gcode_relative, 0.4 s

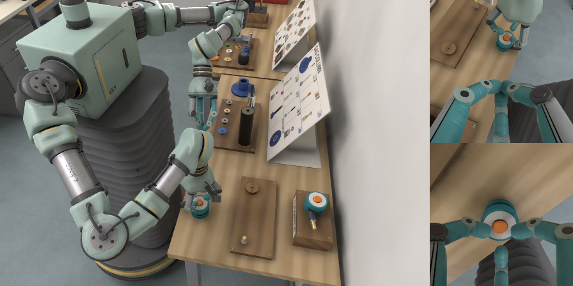R 411 -170 66, 0 0 -100, -91 -41 0, 28, tips 0 -23 133, 19 11 132, -19 11 132. L 363 8 194, 19 -61 -77, -52 -73 45, 0, tips 0 8 147, 7 -4 147, -6 -4 147. Base. Camera 606 -632 836, -21 66 -72, 95 31 1

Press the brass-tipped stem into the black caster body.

T1 G91 G1 X0.0 Y0.0 Z0.0 A0.0 B0.0 C0.0 S38.4
T1 M100 (thumb) 0.0 -4.2 2.9
T1 M100 (index) 3.3 1.9 3.5
T1 M100 (middle) -3.7 2.8 3.9
